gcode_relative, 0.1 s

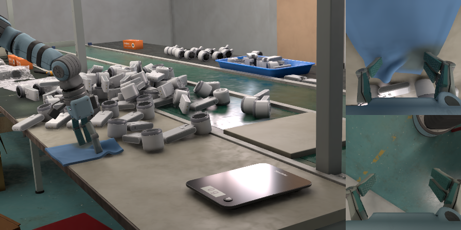R 430 -355 848, 0 0 -100, 0 100 0, 120. L 260 519 763, 14 16 -98, -70 71 2, 100. Camera 908 -738 1163, -30 93 -23, 95 29 -6

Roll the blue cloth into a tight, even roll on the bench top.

T2 G91 G1 X2.5 Y-2.6 Z0.1 A0.0 B0.0 C0.0 S99.4
